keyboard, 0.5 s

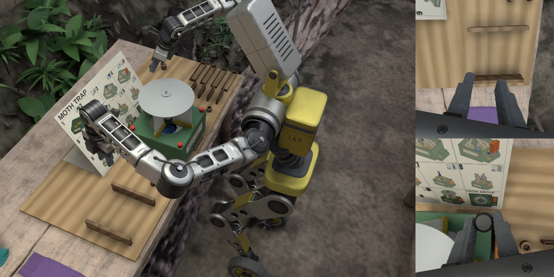R -180 1008 1222, -40 91 6, 14 -1 99, 23. L -288 1005 762, 0 100 0, 79 0 -62, 29. Base. Camera 1289, 2 76 65, 100 -3 0

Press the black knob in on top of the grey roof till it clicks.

R> d43 r37 s97 x23
